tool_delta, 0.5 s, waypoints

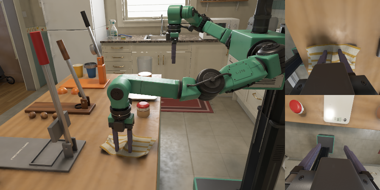R 156 265 1055, 0 100 0, 10 0 99, 80. L -80 471 591, 0 100 0, -99 0 15, 37. Camera 485, -1 41 91, 100 2 0

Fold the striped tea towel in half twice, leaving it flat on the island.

R502499501500500500500 L501501510500500500482
